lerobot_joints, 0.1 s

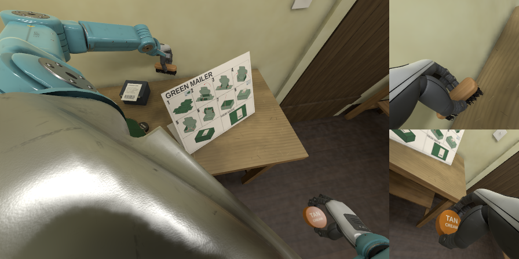R joints 58 67 -96 129 23 -43 52, 345 -204 127, 0 0 -100, 82 57 0, 50, tips 15 14 124, 21 80 126, 4 78 125. L joints 30 81 -50 84 50 -36 53, 451 602 162, 5 2 -100, -87 -49 -5, 31, tips 15 -23 124, 22 -70 125, 5 -70 125. Torso joints 418. Base. Head 45 60. Camera 84 48 658, 36 36 -86, 71 -71 0
{"right_j1.pos": 57.9, "right_j2.pos": 67.1, "right_j3.pos": -96.0, "right_j4.pos": 129.0, "right_j5.pos": 23.2, "right_j6.pos": -42.9, "right_j7.pos": 52.1, "right_grip.pos": 52, "right_thumb_x.pos": 15.4, "right_thumb_y.pos": 13.6, "right_thumb_z.pos": 124.2, "right_index_x.pos": 21.2, "right_index_y.pos": 79.6, "right_index_z.pos": 125.8, "right_middle_x.pos": 3.9, "right_middle_y.pos": 78.1, "right_middle_z.pos": 125.4, "left_j1.pos": 30.4, "left_j2.pos": 80.9, "left_j3.pos": -50.2, "left_j4.pos": 83.9, "left_j5.pos": 49.9, "left_j6.pos": -35.5, "left_j7.pos": 52.9, "left_grip.pos": 33, "left_thumb_x.pos": 15.5, "left_thumb_y.pos": -23.2, "left_thumb_z.pos": 124.3, "left_index_x.pos": 21.5, "left_index_y.pos": -69.5, "left_index_z.pos": 125.2, "left_middle_x.pos": 4.6, "left_middle_y.pos": -69.8, "left_middle_z.pos": 125.1, "t1.pos": 417.7, "forward.pos": 0.0, "left.pos": 0.0, "turn_left.pos": 0.0, "pan.pos": 44.9, "tilt.pos": 59.7}

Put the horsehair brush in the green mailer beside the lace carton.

{"right_j1.pos": 57.9, "right_j2.pos": 67.0, "right_j3.pos": -96.0, "right_j4.pos": 129.1, "right_j5.pos": 23.1, "right_j6.pos": -43.1, "right_j7.pos": 52.2, "right_grip.pos": 37, "right_thumb_x.pos": 16.5, "right_thumb_y.pos": 27.6, "right_thumb_z.pos": 122.3, "right_index_x.pos": 20.3, "right_index_y.pos": 71.1, "right_index_z.pos": 124.1, "right_middle_x.pos": 4.4, "right_middle_y.pos": 72.9, "right_middle_z.pos": 124.4, "left_j1.pos": 30.3, "left_j2.pos": 80.9, "left_j3.pos": -50.3, "left_j4.pos": 83.7, "left_j5.pos": 50.0, "left_j6.pos": -35.4, "left_j7.pos": 52.8, "left_grip.pos": 17, "left_thumb_x.pos": 16.6, "left_thumb_y.pos": -38.1, "left_thumb_z.pos": 121.1, "left_index_x.pos": 20.5, "left_index_y.pos": -59.7, "left_index_z.pos": 122.4, "left_middle_x.pos": 4.7, "left_middle_y.pos": -64.8, "left_middle_z.pos": 123.7, "t1.pos": 417.7, "forward.pos": -3.7, "left.pos": -4.5, "turn_left.pos": 4.6, "pan.pos": 44.8, "tilt.pos": 59.6}
